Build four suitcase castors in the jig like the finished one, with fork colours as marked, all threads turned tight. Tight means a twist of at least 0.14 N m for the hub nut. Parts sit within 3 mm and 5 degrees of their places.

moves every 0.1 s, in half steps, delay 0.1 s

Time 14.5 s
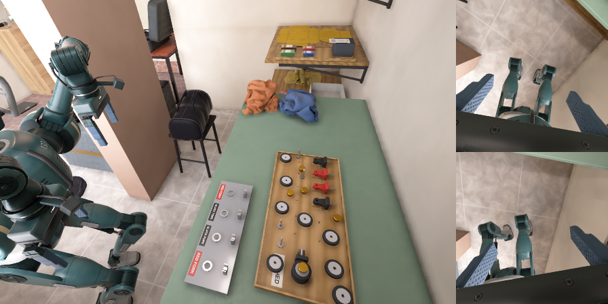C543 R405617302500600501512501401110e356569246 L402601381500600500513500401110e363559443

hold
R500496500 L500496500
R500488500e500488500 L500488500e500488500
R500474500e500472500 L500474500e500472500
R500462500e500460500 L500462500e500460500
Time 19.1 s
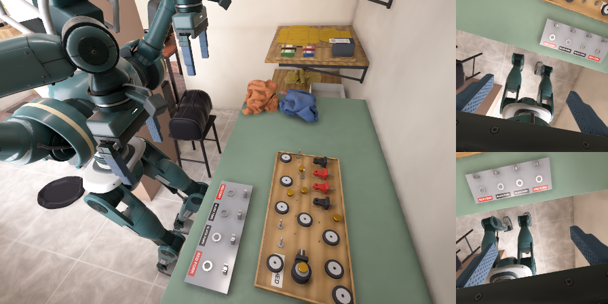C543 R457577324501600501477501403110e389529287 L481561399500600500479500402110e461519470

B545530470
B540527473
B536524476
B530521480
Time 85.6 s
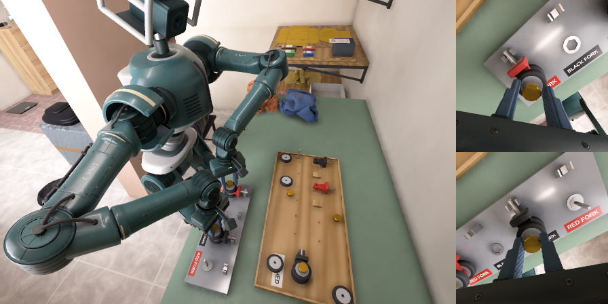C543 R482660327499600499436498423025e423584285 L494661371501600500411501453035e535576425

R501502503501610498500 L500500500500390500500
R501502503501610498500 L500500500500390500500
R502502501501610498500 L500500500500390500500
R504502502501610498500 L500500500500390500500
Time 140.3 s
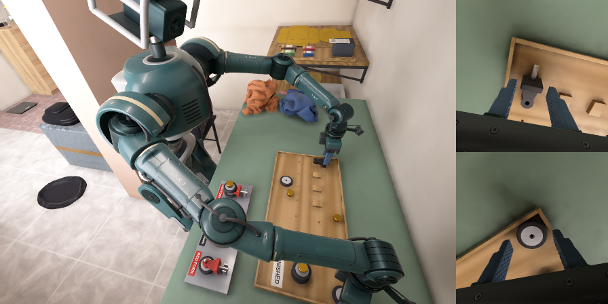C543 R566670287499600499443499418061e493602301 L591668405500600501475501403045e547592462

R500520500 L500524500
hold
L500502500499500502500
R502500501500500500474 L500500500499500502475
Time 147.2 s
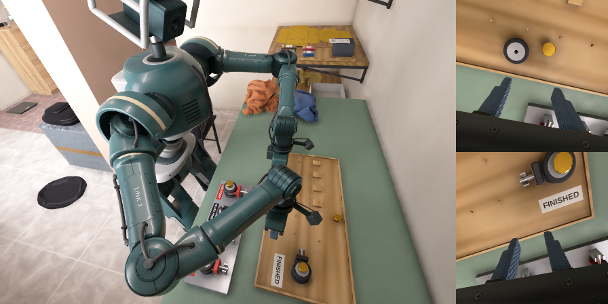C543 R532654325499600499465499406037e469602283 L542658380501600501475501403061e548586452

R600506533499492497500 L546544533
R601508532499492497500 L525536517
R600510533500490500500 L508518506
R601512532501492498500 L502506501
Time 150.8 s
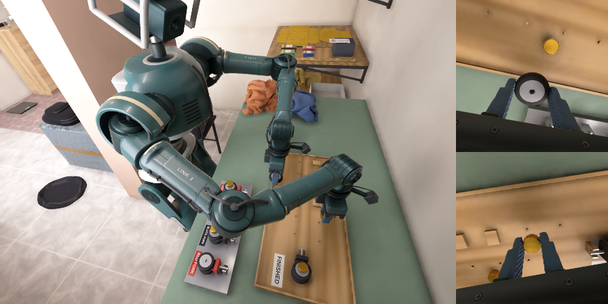C543 R565660336501600499484499401025e497604307 L533659376500600501475501403049e547588449

R400480467501498503500 L404480446
R400482467 L405484444
R400486467501498503500 L402490445
R400490467499496502500 L402496445
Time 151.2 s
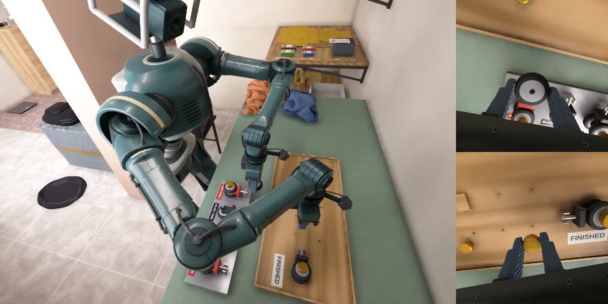C543 R542655328500600499485499401025e477603288 L511655363501600501475501403049e542587429

R398492466 L402500445
R398494466 L404504446
R400494467502498501500 L420510454
R400496467 L441514465
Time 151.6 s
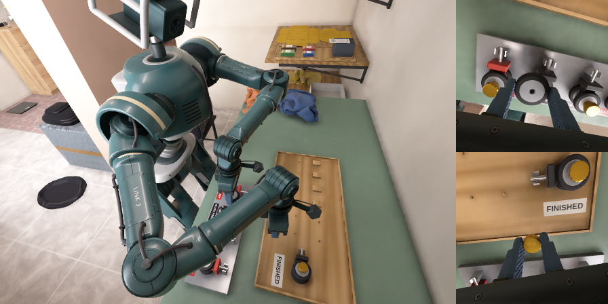C543 R521654321501600499487499401025e458599278 L492656352501600501475501403049e532589413

R400498467502498501500 L469510482
R400500467499498502500 L488504494
R400500467499496502500
R400502467
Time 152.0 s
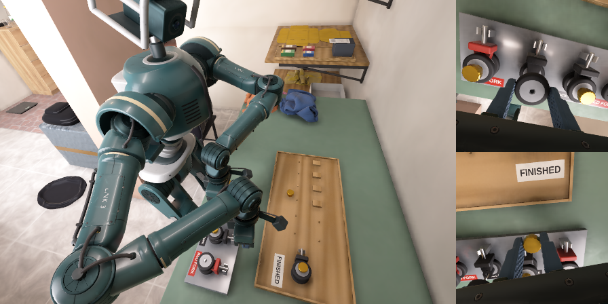C543 R503654315500600499488499401025e442594274 L488657350501600500475501403049e529590410

R400504467502498501500
R402506467502498501500
R415508472
R435512478500498500500
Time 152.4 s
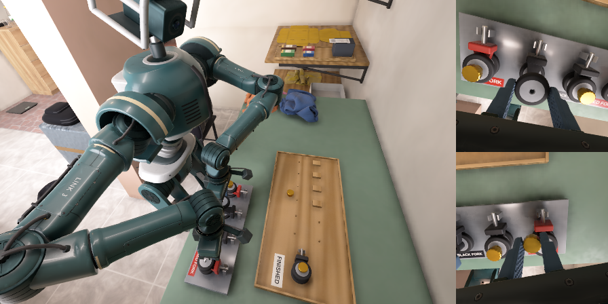C543 R480655307500600500490500400025e415579276 L488657350501600500475500403049e529590410

R464510486
R487504495499498502500
hold
hold
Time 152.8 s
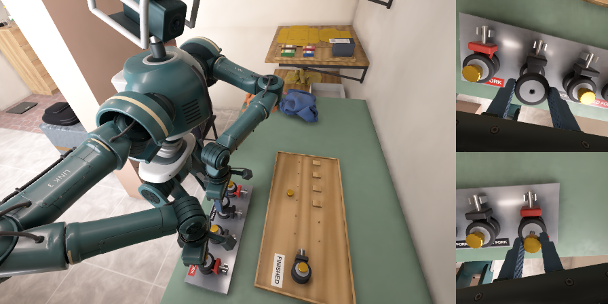C543 R475657306500600500492500400025e410575278 L488657350501600500475500403049e529590410

L500512500
L500522500
L498526499
L498522499
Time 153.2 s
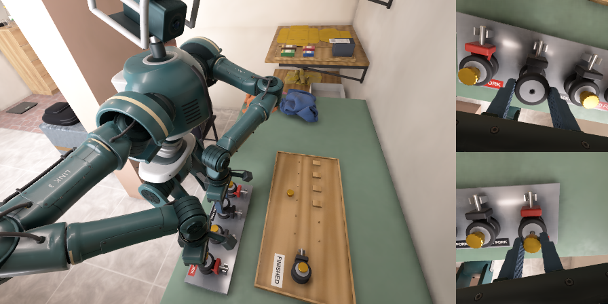C543 R476657306500600500492500400025e411576278 L488660350501600500475501403049e529591410

L500522500
L500522500
L500518500
L500512500
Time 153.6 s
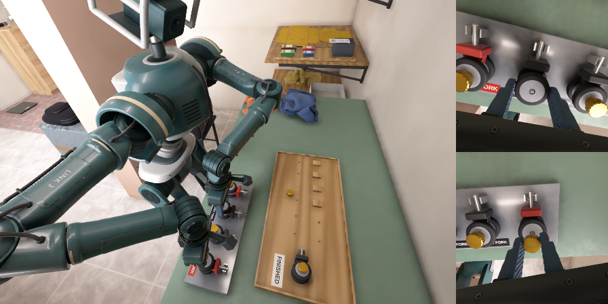C543 R476657306500600500492500400025e411576278 L488665350501600500475501403049e528594410

hold
hold
L500502500500500500510
L500502500500500500509
hold
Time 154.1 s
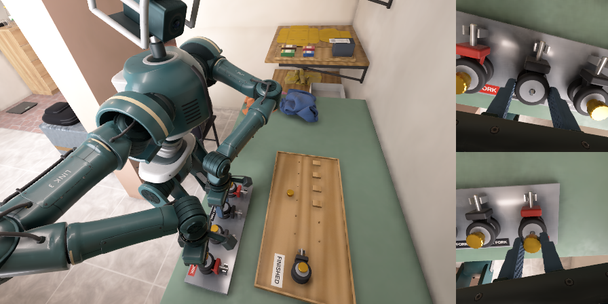C543 R476657306500600500492500400025e411576278 L488666350501600500475501403052e528594410

hold
L502496501500498500500
L505480503500490500500
L513460505500482500479
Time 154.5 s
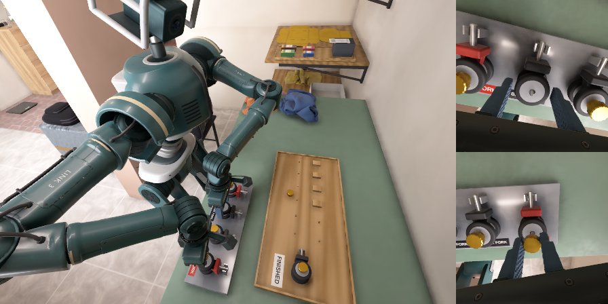C543 R476657306500600500492500400025e411576278 L488664350501600500477500403058e529594410

L539450511500476500500
L566454521503476499500
L586464526502476501500
L592476527500476500500
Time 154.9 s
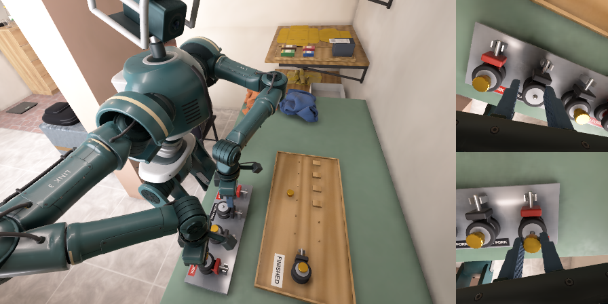C543 R476657306500600500492500400025e411576278 L500655353501600501494501400037e535588417

L595488529500476500500
L597496530501476498500
L597500530500476500500
L595504529500476500500
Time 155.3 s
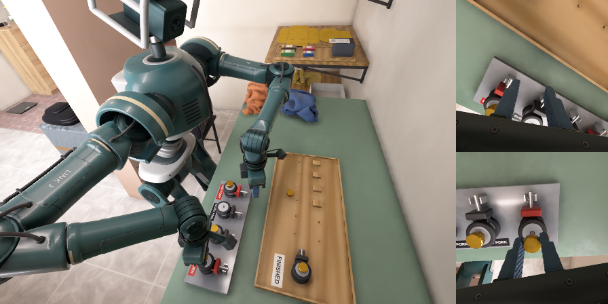C543 R476657306500600500492500400025e411576278 L517653359501600501509501400037e540587427

L595510529500476500500
L593516530501476498500
L591526529501476498500
L586532526500476500500
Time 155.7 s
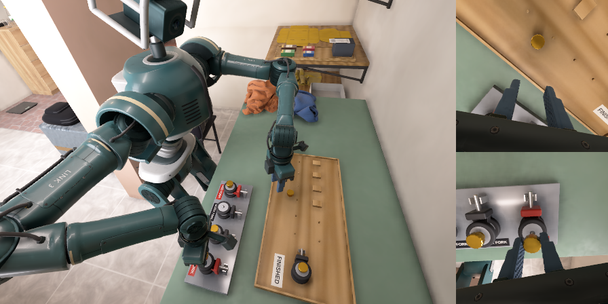C543 R476657306500600500492500400025e411576278 L537656365501600501527501404037e544587437

L566540521500476500500
L543540513500478500500
L518526505501486498500
L505510503
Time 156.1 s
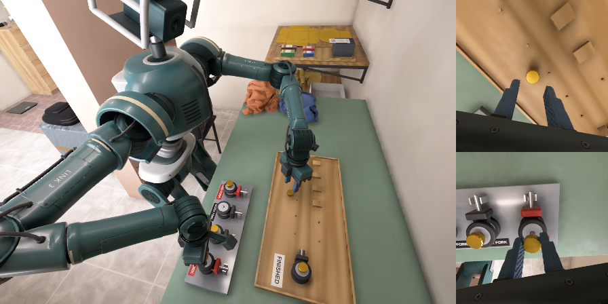C543 R476657306500600500492500400025e411576278 L549663369500600501542501409037e545591441

hold
L500500500
R500502500 L500502500
R500508500 L499518497499500502500
R500516500501500498500 L497536496
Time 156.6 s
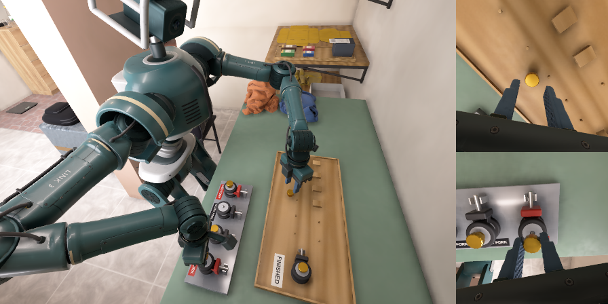C543 R476657306500600500492500400025e411576278 L549664369501600501543501410037e545592441

R501518498 L499546497
R498514499 L498544499498500499500
R500508500 L500530500
R500506500500504500500 L500514500500500500475
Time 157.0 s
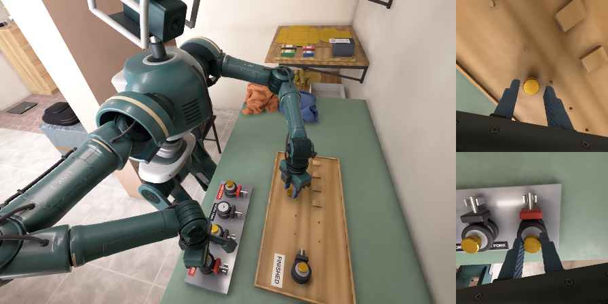C543 R476660306500600500492500400025e411576277 L549673369500600501543501410037e544597440

R500502500500528500500 L500504500
R500502500500556500500
R500502500500584500500
R501502498500604500500
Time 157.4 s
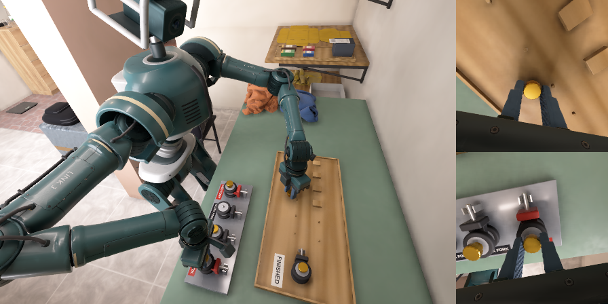C543 R476661306500600500466500406025e412576277 L549674369500600501543501410025e544597439

R499502497500612500500
R499502497500616500500 L500498500
R498502499500616500500 L500484500500492500500
R500502500500616500500 L495468497500486500500
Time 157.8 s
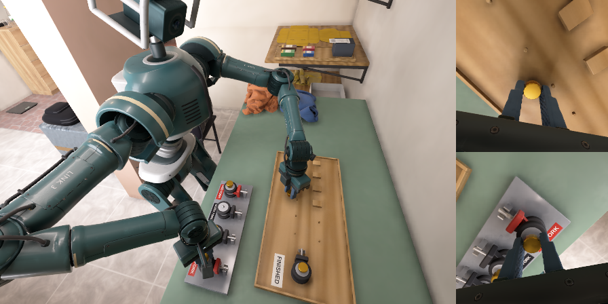C543 R475661306500600500414500449025e412576277 L549674369500600501543501410024e544597439

R498502499500616500500 L473446491500482500500
R498502499500616500500 L450432483500482500500
R498502499500616500500 L431436478500482500500
R500502500500614500500e500508500 L418450476500482500500
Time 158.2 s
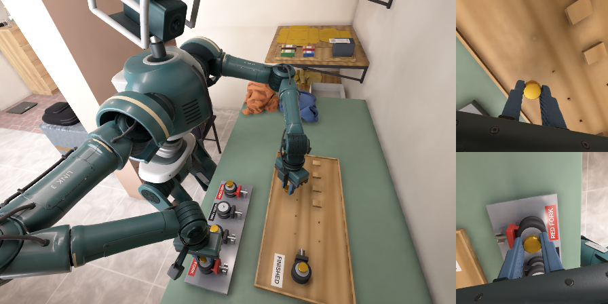C543 R475661306500600500404500529025e411576278 L544664367500600500553500415024e545592439

R500502500500614500500 L409464471500482500500
R500502500500616500500 L406472469502482501500
R500502500500616500500 L405480471502482501500
R500502500500614500500 L405486471500482500500
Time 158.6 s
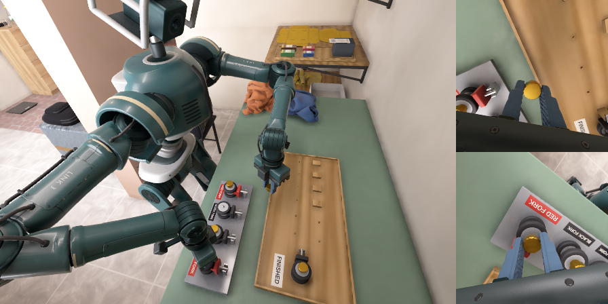C543 R475661306500600500456500590025e411577278 L525656361501600501564500423024e543589432

R500502500500614500500 L403492470499482502500
R500502500500616500500 L401496469499482502500
R500502500500616500500 L403500470500482500500
R500502500499614502500 L406506469500482500500
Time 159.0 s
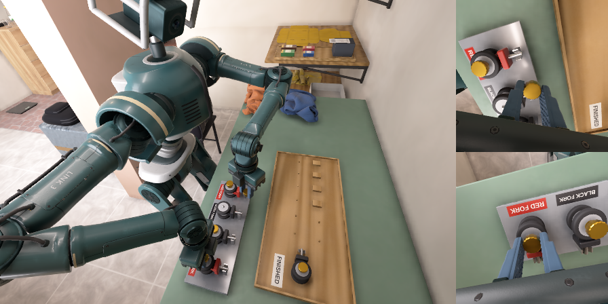C543 R475661306500600500535500594025e411576278 L505654355500600500573500432024e537589421

R500500500499614502500 L423512474500482500500
R500500500500614500500 L442514481499484502500
R500500500500616500500 L469510491499490502500
R500500500500616500500e500508500
